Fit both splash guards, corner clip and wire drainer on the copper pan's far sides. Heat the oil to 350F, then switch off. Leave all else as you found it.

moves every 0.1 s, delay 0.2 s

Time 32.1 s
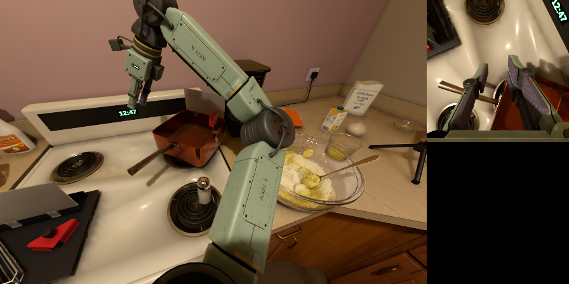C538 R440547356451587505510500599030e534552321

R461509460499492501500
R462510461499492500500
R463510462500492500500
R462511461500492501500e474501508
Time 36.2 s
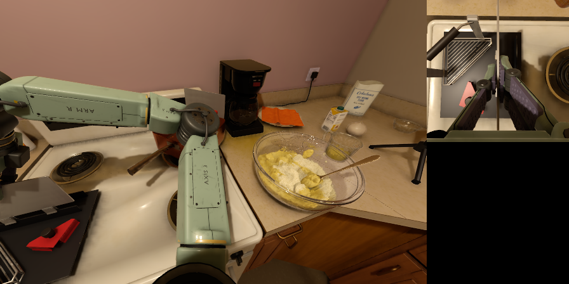C538 R381573296452587484468500595002e492553330

R504449510500503500500e485491495
R512457521500507500500e499491496
R521466530500510500500
R530480538500513500500
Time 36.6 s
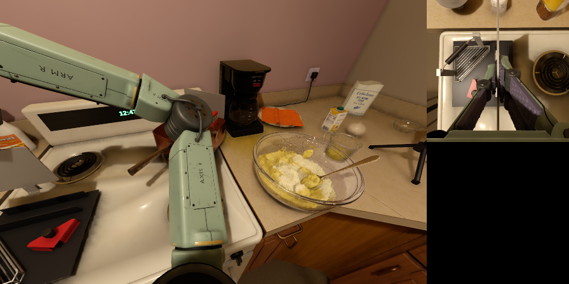C538 R382552300452587486471500596002e487547327

R533493541500515500500
R533499543500516500500
R534500544500517500500
R534501542500518500500
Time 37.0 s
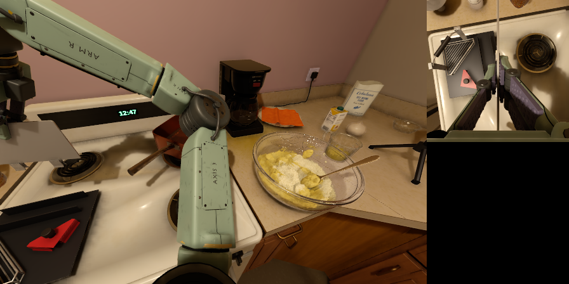C538 R395545316450586495491500600002e497544326

R532502541500519499500
R530502539500519499500
R528502537500519500500
R526502534501519500500
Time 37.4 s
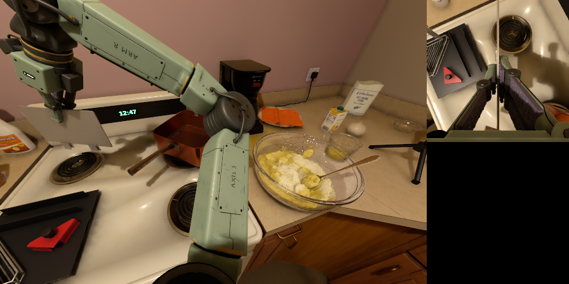C538 R408545333451587508517501599002e511544325

R524503531500519500500
R521503529500520500500
R521504529500520500500e511498495
R521503528501519499500e505506501
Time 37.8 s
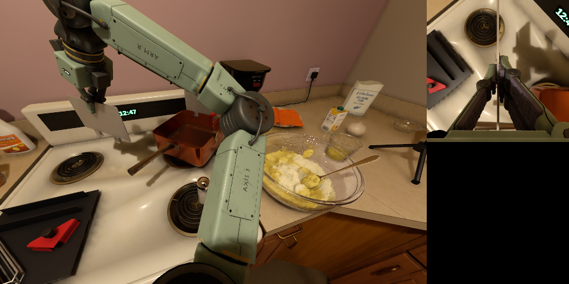C538 R419547347454586521543501590002e521543323

R521503528500519499500e503507503
R520503527500519500500e505501499
R520504527500519500500
R520503526501519500500
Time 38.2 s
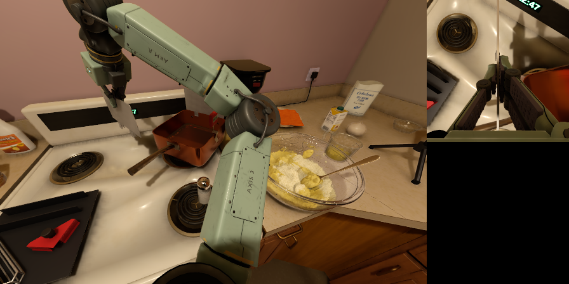C538 R427548359462587533566501575002e524545322

R519503525500519500500
R518502523500519500500
R517502521500519499500
R515502519501519499500
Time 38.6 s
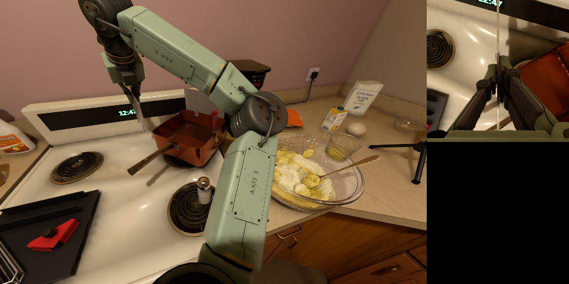C538 R436549370473587542584501554002e527542320

R514502518501519500500
R513501517500519500500e492500503
R512501515500519500500e489505507
R511502514500519500500e488502506
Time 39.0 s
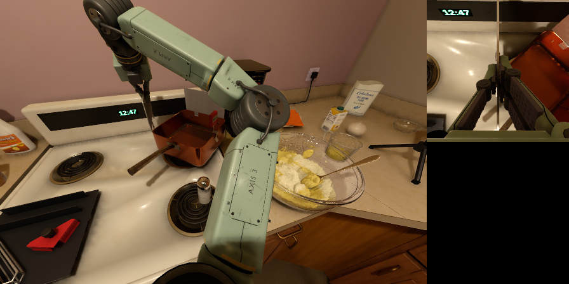C538 R442550378486587548596500529002e526539318

R511501514500520500500
R511500513500519500500
R511501513501519500500
R511501513501519500500
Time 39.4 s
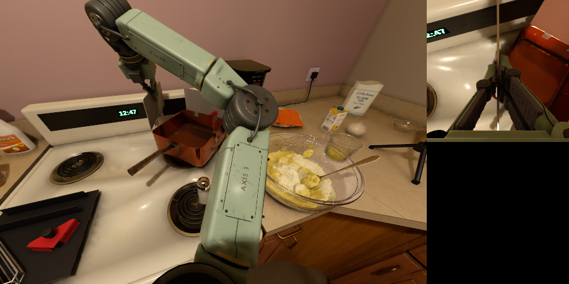C538 R447551384499587549600501501002e521540320

R510501513500519499500
R510501513500519499500
R510501513500518500500
R509500510500514500500
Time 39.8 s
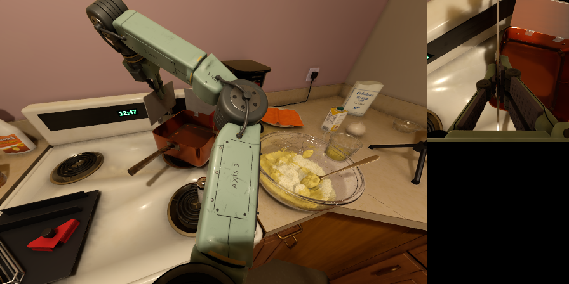C538 R451552390513587548596500473002e516537320

R506500507501510500500
R503500503501505500500
hold
hold
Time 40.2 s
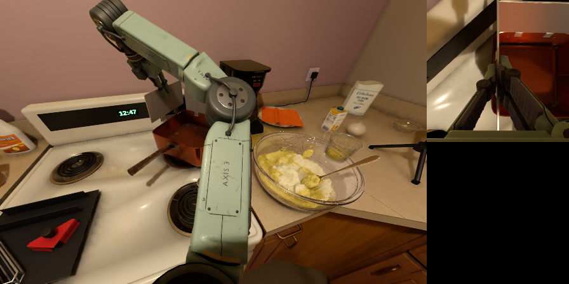C538 R454552394522587545590500456002e510536321

hold
R494506503
R490511505500501500500
R490514505
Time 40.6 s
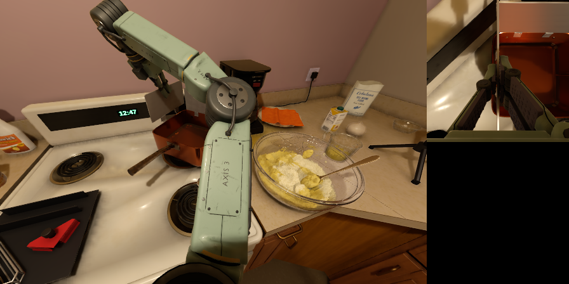C538 R455552394522587545590500455002e510536321

R495513502
R499512500
R500512500
R500512500
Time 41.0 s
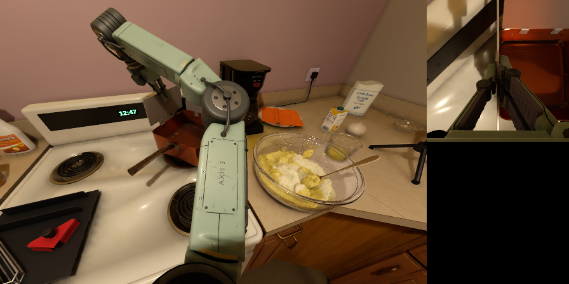C538 R451558395523587545589500455002e508538323

R499513501
R499512501
R499511501
R499508501
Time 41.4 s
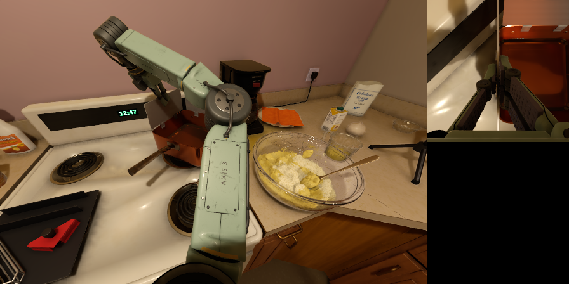C538 R451561395523586545589500454002e510540323

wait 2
R499503501
R500501500499500500524
hold
R500500500
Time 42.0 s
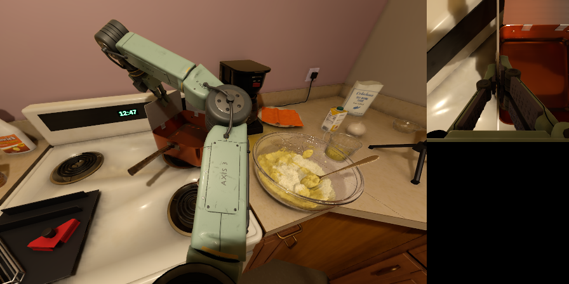C538 R451562396523586545589500455002e510540324

hold
hold
hold
hold
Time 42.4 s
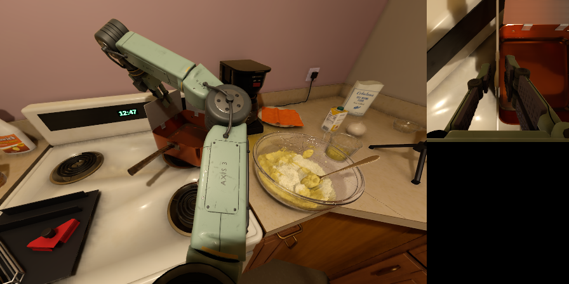C538 R451562396523587545589500455025e509540324

hold
R500489500
R500476499500499500508
R498464495500496500500
R495463491500492500500
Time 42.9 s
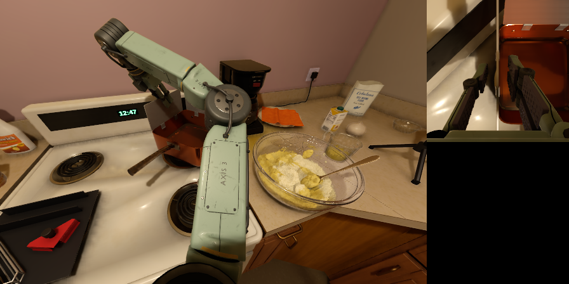C538 R451561396523587544589500455030e509540323

R492474486501487500500
R490490481501483500500
R490499479501481500500e521504499
R490500479500481500500
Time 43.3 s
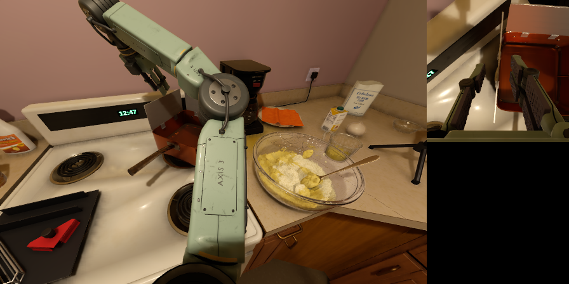C538 R449547392517587547594500465038e507534320

R489500479500481500500
R489499479500481501500
R489499478500481501500
R489500478500481500500
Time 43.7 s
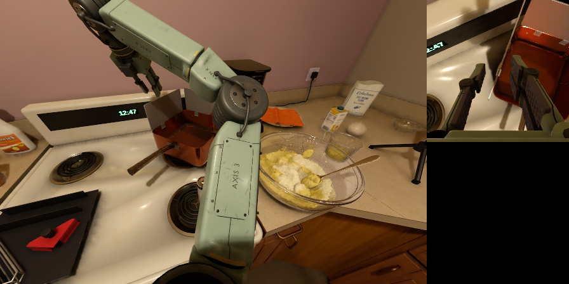C538 R445546383504586551600500492038e516535319

R489500478500481500500
R489500478500481500500
R489499478500481501500
R489500478500481501500
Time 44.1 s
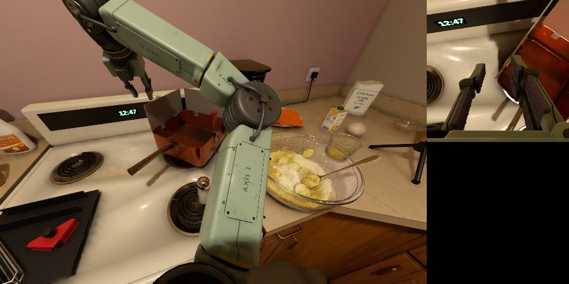C538 R440546374490586551598501519038e522538319

R489500479500481500500
R489500478500480500500
R489499479501481500500
R489499478501481501500
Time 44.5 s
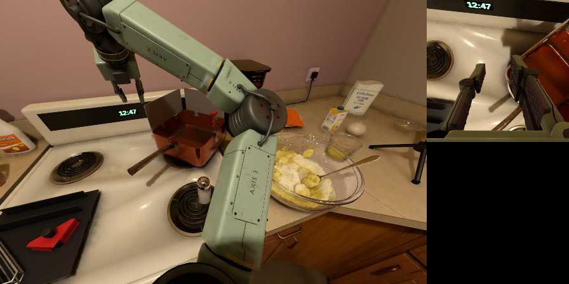C538 R435546364475585546589501545038e526541320

R489499478500481501500e499513507
R489500478500481500500e497513508
R489500478500481500500
R489500478500481500500
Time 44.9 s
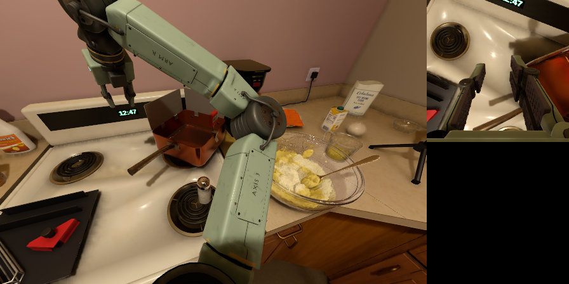C538 R431546355463584539573501568038e527546322

R490500479500482500500
R490499480500483500500
R492499484500486500500
R495500488500490501500
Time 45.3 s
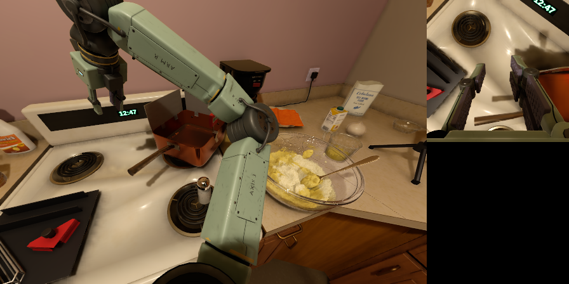C538 R426546346454584528552500585038e525551324

R497500494500494501500
R499500498
hold
hold
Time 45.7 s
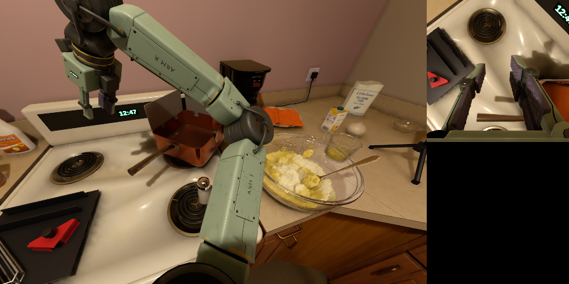C538 R424546341449584521538500592038e524553326

R500501500
R498503498500498498500
R495507495500493496500
R490511491501488495500
R487516488501483494500e488502504
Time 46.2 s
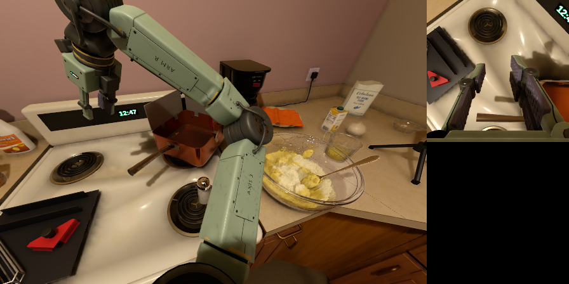C538 R424546340450584520537500593038e524553326

R485520483501477492500e484500504
R483523479501472490500e481499504
R481525475501468490500e478500505
R481527472501465491500e476501505
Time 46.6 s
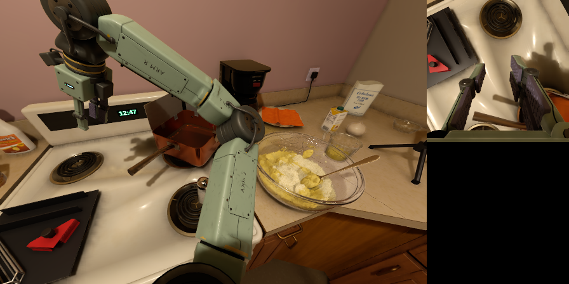C538 R419552335454588509513496599038e518553328

R481529468500460492500e473502505
R482529466498458493500e471502504
R484528464497456494500e469501503
R486527464496457495500e469502502
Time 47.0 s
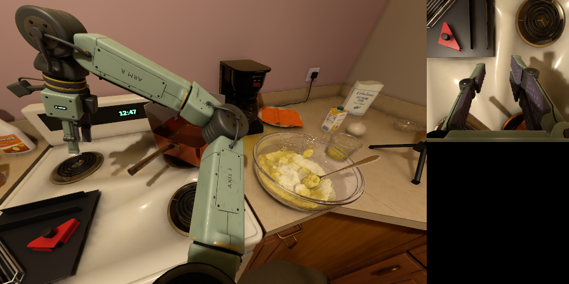C538 R411563324467594490463496593038e508554330

R488526463494456497500e468502501
R490523464492457499500e469502500
R492520466491460500500e471502499
R494518467491462501500e472502498
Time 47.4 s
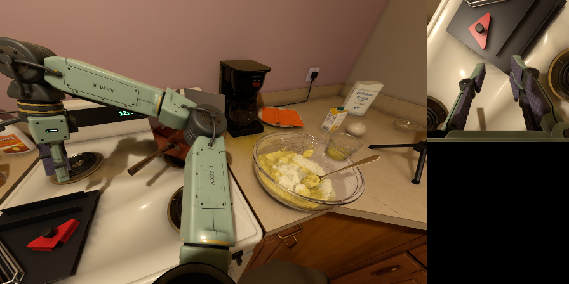C538 R405575309487594470415506553038e495554331

R495516471490465502500e475502497
R496513473489468503500e477500496
R497511477490473503500e481502497
R498508481491479503500e482501497
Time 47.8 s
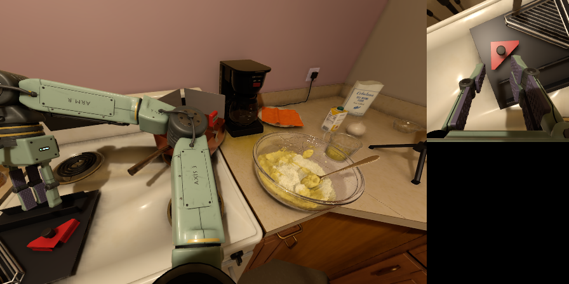C538 R402583295507589456400508500038e484555330

R499506485493483502500e487501497
R499504489495488502500e490501498
R499503493496492501500e494502499
R500501497e499501500
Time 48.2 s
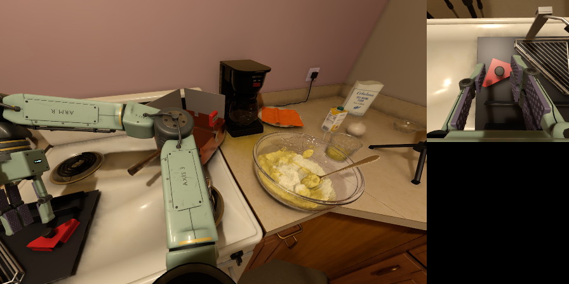C538 R401586287520583449406502466038e476556329

Re501500500
hold
hold
R500508501
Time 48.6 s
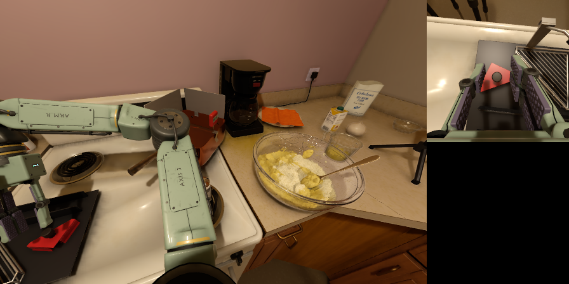C538 R401587285523582447409500460038e475556328

R500516501
R501521501
R501520501
R500516501501500501500
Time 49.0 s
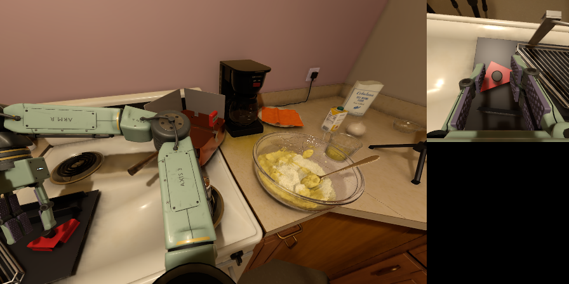C538 R401591285523582447408500460038e475558329

R500512500
hold
hold
R500500500
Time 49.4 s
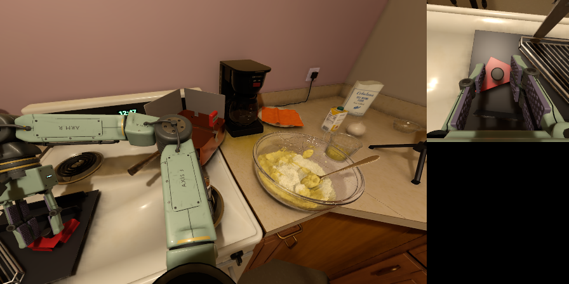C538 R401598285523582448409500460038e476561330

R500500500500500500462
hold
hold
hold
hold
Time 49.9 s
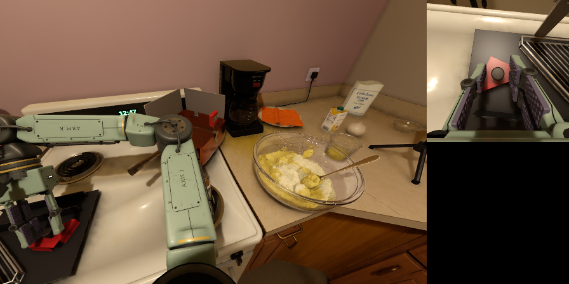C538 R401598285523582448408500460032e476561330

hold
hold
hold
hold
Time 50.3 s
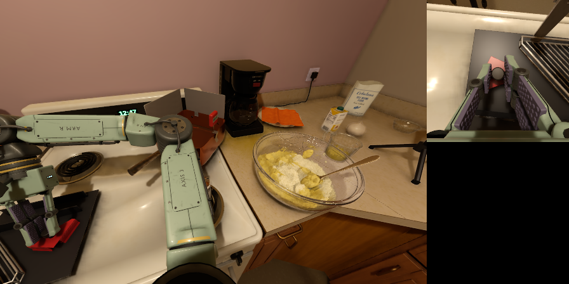C538 R401598285523582448408500460019e476561330

hold
R500489500500502500500
R500477500500505500500e504486497
R500462500500508500500e507477495
R500453501500511500500e509473493
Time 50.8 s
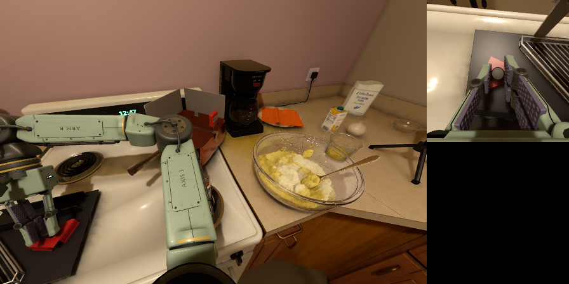C538 R401596285522582448408500461019e476561330

R502449503500514500500
R504452506499517500500
R507463510499518500500
R509473513499519500500e526491500
